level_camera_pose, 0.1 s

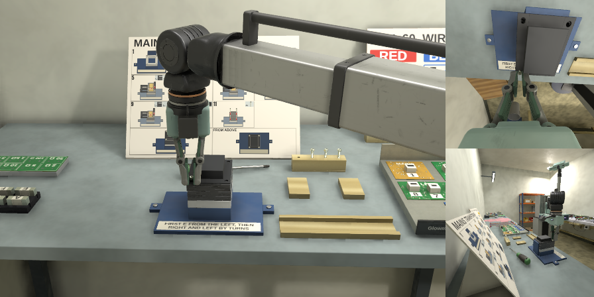R -64 401 773, 0 100 0, 100 0 5, 8. Base. Camera 505, -1 41 91, 100 2 0
R484600443500600500600500505008 B500500500

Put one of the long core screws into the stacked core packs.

R484600443500600500600500495000
